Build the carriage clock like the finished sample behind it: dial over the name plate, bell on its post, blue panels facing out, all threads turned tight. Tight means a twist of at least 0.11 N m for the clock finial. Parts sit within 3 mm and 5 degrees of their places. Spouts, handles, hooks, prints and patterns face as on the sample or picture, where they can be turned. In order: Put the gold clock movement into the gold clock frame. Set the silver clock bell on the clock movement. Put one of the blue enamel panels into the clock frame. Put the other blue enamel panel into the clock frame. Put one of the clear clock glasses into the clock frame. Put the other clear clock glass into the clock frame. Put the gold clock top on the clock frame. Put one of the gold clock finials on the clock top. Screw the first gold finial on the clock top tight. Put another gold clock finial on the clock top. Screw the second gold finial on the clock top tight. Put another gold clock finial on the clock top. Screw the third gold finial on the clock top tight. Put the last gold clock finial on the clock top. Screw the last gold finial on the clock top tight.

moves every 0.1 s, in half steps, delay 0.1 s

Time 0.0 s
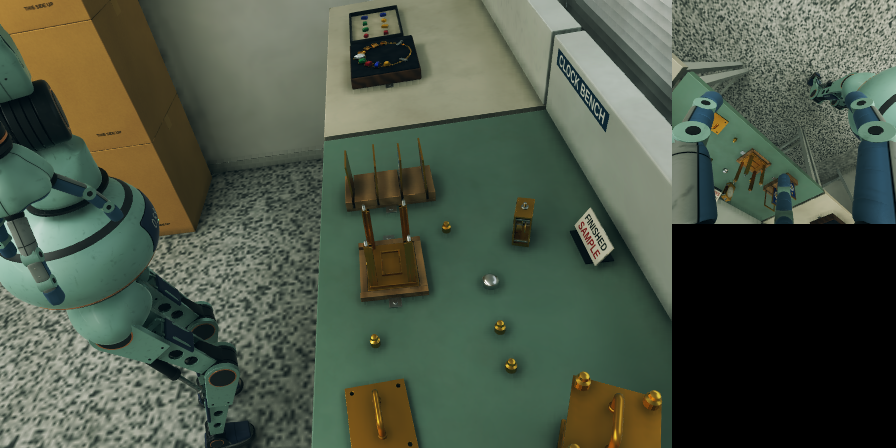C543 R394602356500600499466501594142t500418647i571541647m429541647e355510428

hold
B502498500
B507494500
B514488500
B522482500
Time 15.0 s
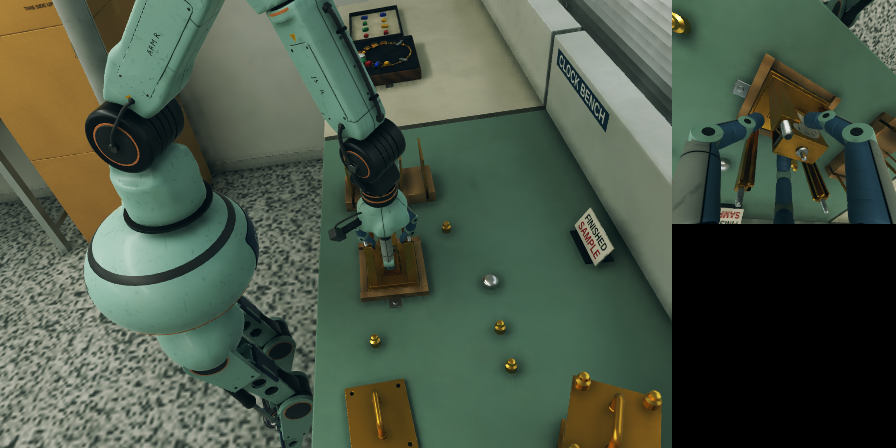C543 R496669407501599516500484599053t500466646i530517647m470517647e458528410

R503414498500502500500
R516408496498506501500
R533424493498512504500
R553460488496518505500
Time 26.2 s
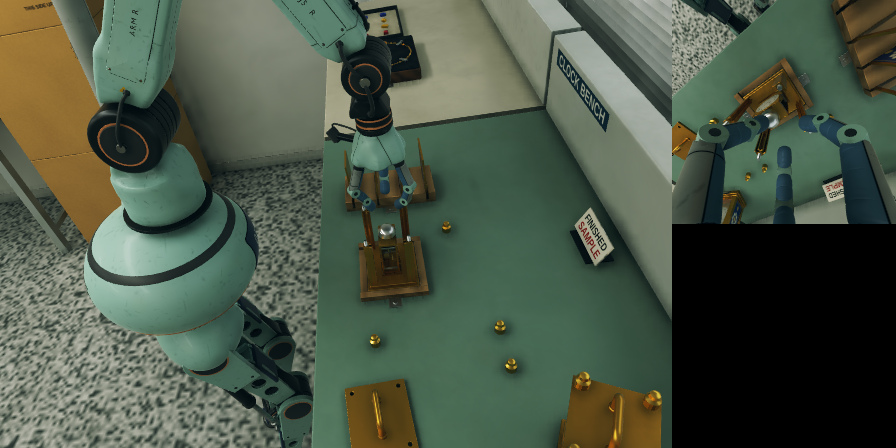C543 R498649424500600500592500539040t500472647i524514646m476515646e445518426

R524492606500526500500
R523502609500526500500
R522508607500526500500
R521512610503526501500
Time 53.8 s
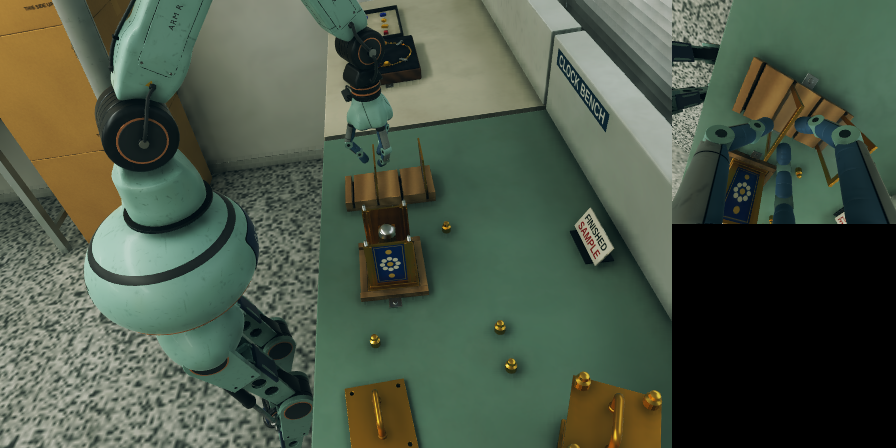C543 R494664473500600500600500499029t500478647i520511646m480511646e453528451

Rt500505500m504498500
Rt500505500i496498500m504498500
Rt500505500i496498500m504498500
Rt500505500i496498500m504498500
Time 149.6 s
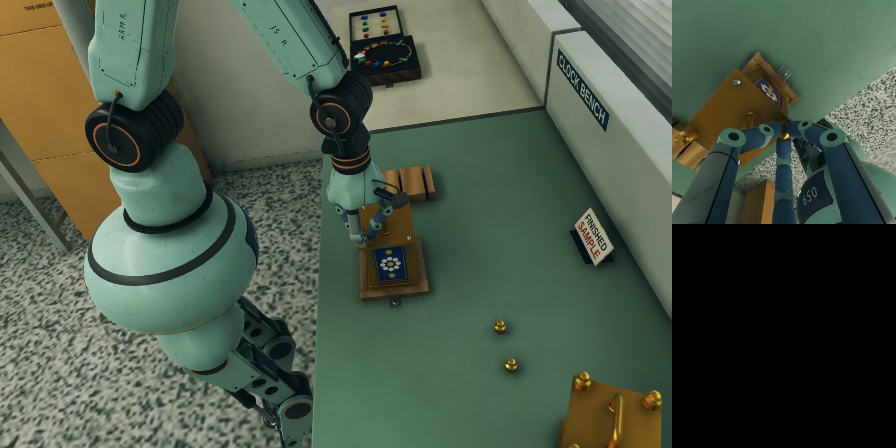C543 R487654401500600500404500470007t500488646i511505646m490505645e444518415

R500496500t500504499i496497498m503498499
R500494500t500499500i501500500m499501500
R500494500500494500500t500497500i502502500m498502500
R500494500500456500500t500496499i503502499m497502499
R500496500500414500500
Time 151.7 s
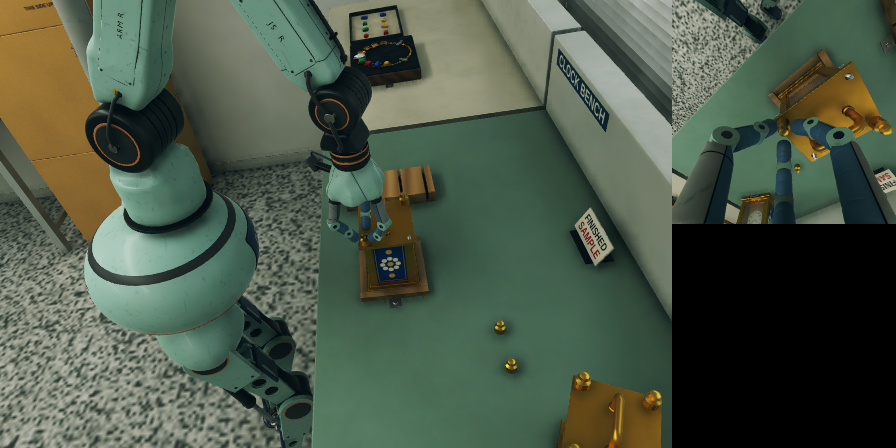C543 R487652401500600500586500552019t500482647i515509646m484509646e442517416

R500500500500388500500
R500500500501390502500
R500504500501390502500
R500506500500392500500
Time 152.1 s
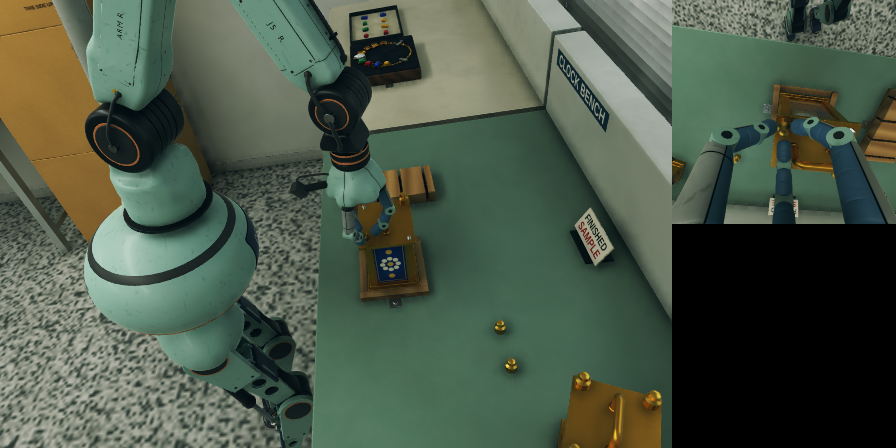C543 R487653401500600500520500598019t500482647i515509646m484509646e443517416

R500506500500390500500
R501506502500398500500
R501504502500436500500m498505502
R500502500500478500500m499501501
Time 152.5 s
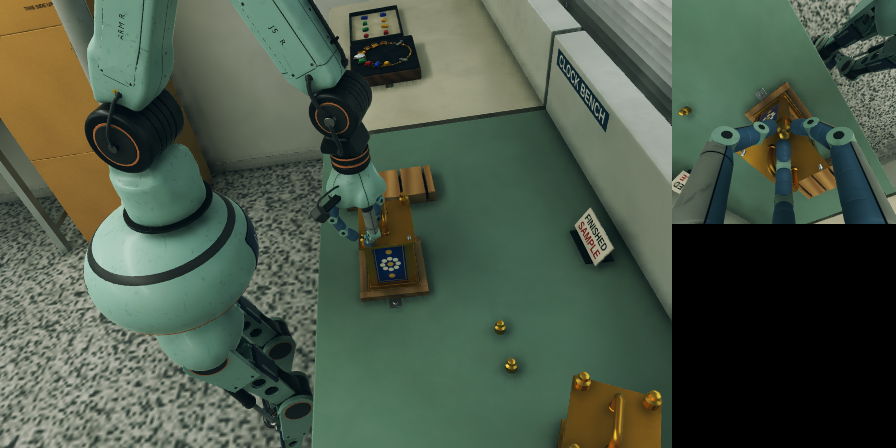C543 R487654401500600500454500589019t500482646i515509646m485509646e443517415

hold
R500500500500500500500
Rt500505500i496498500m504497500
hold
Rt500505500i496498500m505497500
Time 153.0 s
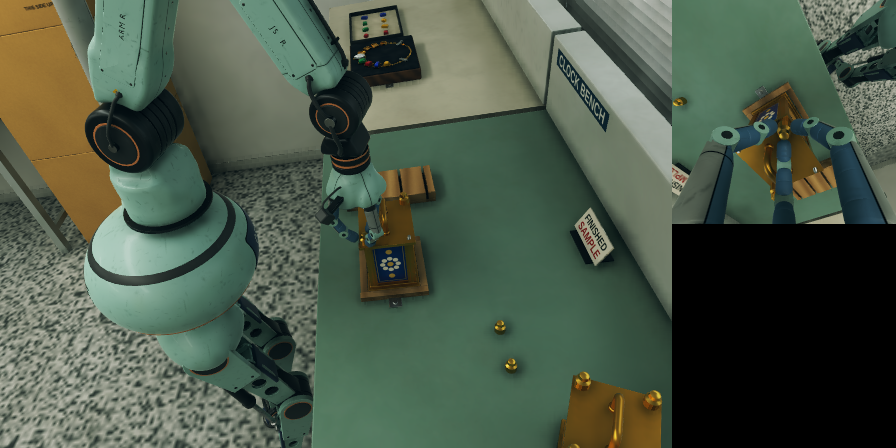C543 R487654401500600500453500588016t500485647i514508647m485508647e443518415

Rt500505500i496498500m505497500
Rt500501500i499500500m505497500
Rt500504498i494496497m506497497
Rt500509495i488493493m512493492
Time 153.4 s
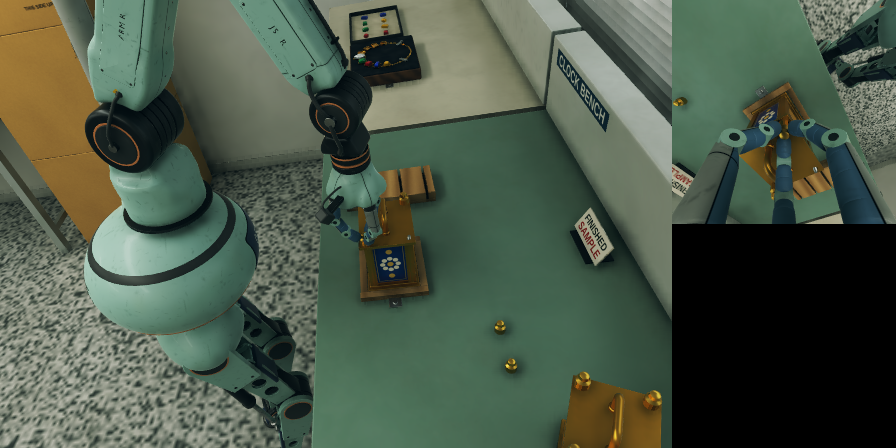C543 R487654401500600500453500588010t500488647i512507647m489506648e443517415

Ri488493493
R500500500500508500500
R500500500500546500500
R500500500500588500500t500509495i489493493
R500500500500606500500t500510495i487493493m512493493
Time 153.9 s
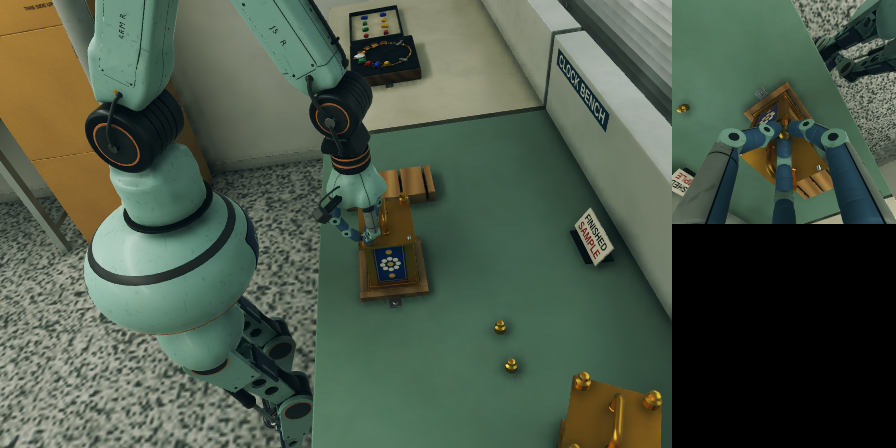C543 R487654401500600500475500597008t500488646i511506646m490506646e443518415

R500500500500610500500t500511494i486493491m513491491
R500500500498612501500i485493491
R500500500498610501500t500512493i484492490m514490490
R500500500500610500500
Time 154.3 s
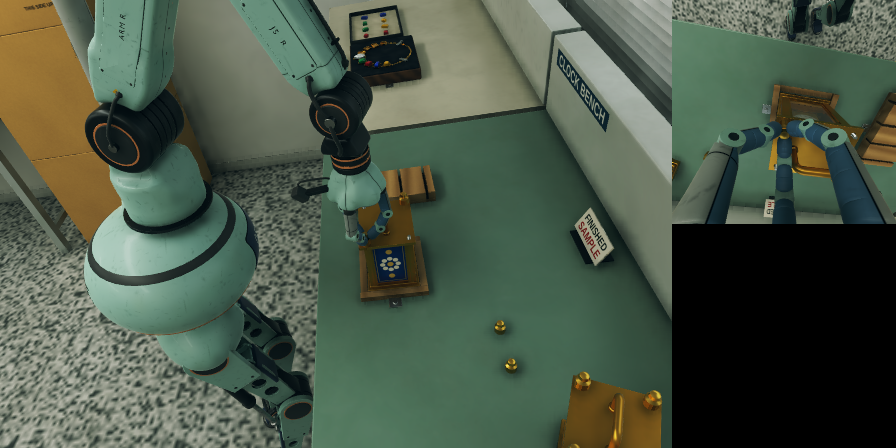C543 R487654401500600500554500584008t500488646i511506646m490506646e444518415

R500500500499612498500m512492492
R500500500500612500500
R500500500500612500500
R500500500500614500500
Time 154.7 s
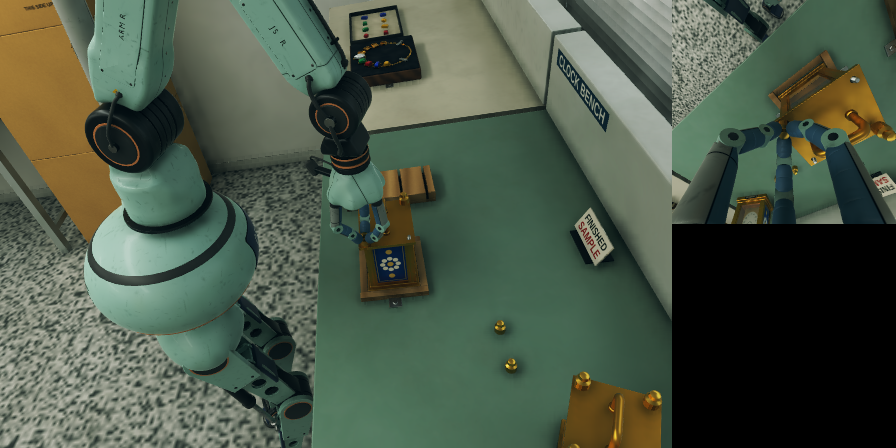C543 R487654401500600500598500518007t500488646i511506646m491505645e443518415

R500500500500610500500
R500500500500596500500
R501500502500582500500m510490493
R503500501500574500500
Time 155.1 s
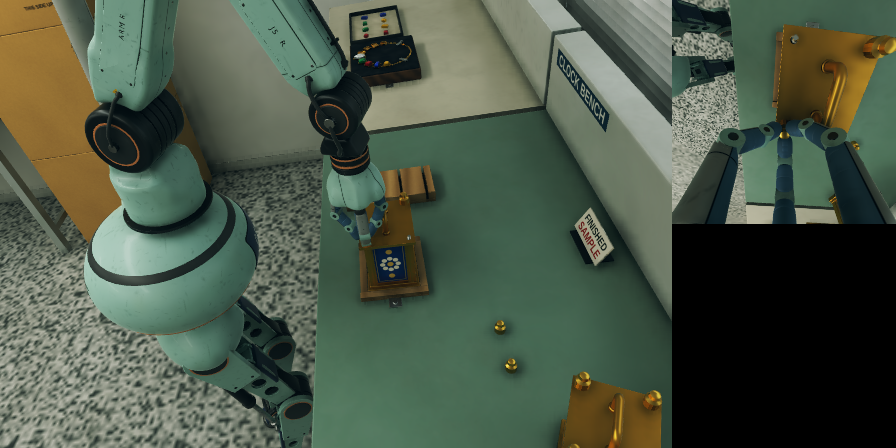C543 R487654400500600500583500445007t500488646i511504646m492506645e443518415

R503500501500568500500
R503500501500562500500i483495491
R503500501500554500500
R503502501500532500500t501513493i483497491m510488492
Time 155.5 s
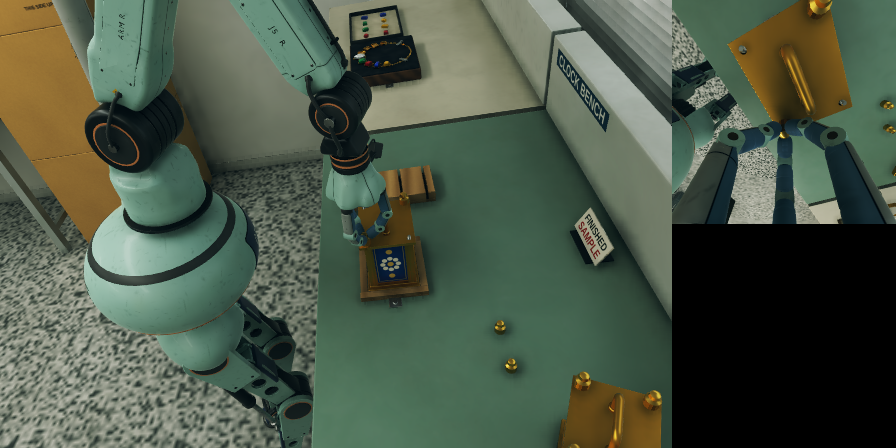C543 R487654401500600500548500412007t500488646i511502645m491507646e443518415

R500502500500512500500
Rt501512494i483499492m510486492
hold
Rt501509496i487499494m509491494
R500500500t500503499i496500498m503496498
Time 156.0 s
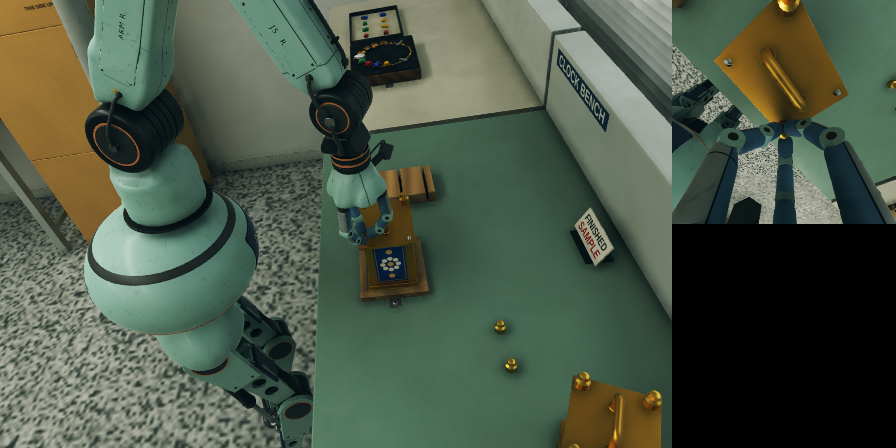C543 R487653401500600500539500408006t500489646i511502645m491507646e443517415

Rt500499500i501500500m499500500
R500500500t500497500i503502500m497501500
Rt500495499i505503500m496502499
R499502498500498500500t500491500i507507501m492503500
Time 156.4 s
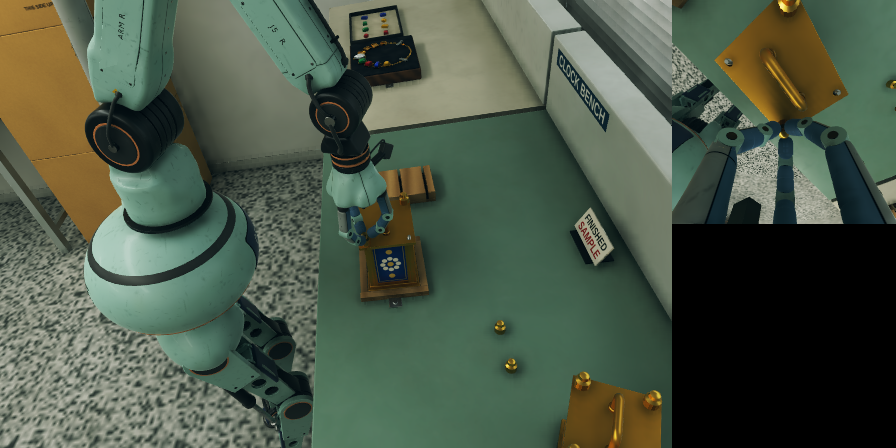C543 R487653401500600500539500408012t500486646i513504645m489509646e443517415

R496504498
R497510499500498500500t500496501i503505501
R500514500t500499501m498500501
R500510500
